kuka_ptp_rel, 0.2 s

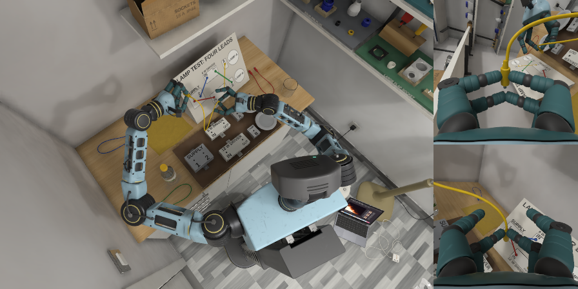R joints 36 30 -36 115 52 -47 64, 552 9 309, 59 76 -27, 78 -46 42, 66, tips 19 -41 131, 19 41 131, -19 8 127, -19 -8 127. L joints 72 56 -44 95 118 -60 -17, 560 142 458, 37 -87 -34, -39 19 -90, 6, tips 19 10 108, 19 -12 108, -19 -6 107, -19 6 107. Torso joints 826. Base. Camera 44 251 1260, 32 -15 -94, -41 -91 0

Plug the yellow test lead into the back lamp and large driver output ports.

R: PTP_REL {A1 5.83, A2 0.09, A3 -1.16, A4 -1.59, A5 2.96, A6 -2.14, A7 -6.01}
R: GRIP(66.6)
L: PTP_REL {A1 -1.51, A2 0.03, A3 -3.88, A4 0.56, A5 -1.54, A6 1.98, A7 10.49}
L: GRIP(0.0)
